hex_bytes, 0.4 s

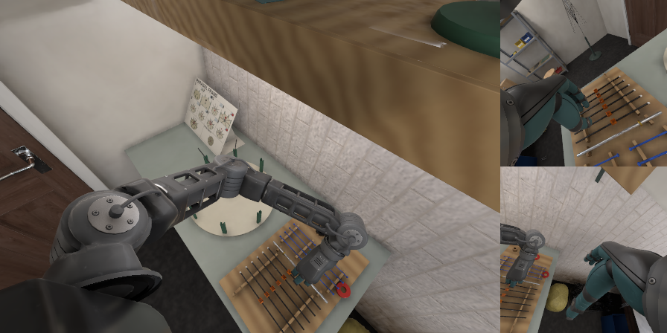R 204 340 -42, 0 100 0, 92 0 40, 96, tips 15 -12 123, 21 106 124, 4 106 125, -13 107 122. L 165 696 144, 0 100 1, 77 0 64, 21, tips 15 -29 124, 23 -65 125, 6 -65 125, -10 -40 66. Base. Camera 1640, 0 78 63, 100 0 0

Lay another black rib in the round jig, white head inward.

8008008008008008000008008008008008008008008008008008008007FA7F6C1D800800800C7B800800800800800800800800800800800800800800800
